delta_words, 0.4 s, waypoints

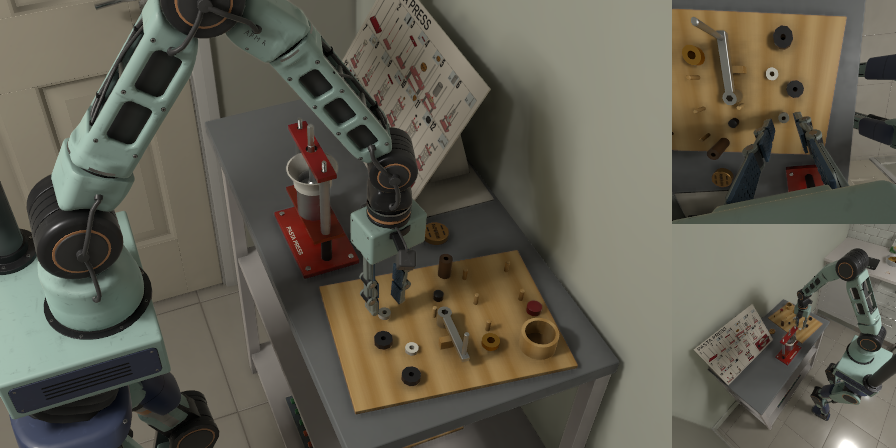R 64 1030 868, 0 100 0, -86 0 -51, 36. Base. Camera 1089, -1 71 71, 100 1 0

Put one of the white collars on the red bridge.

R down 27 B500500500
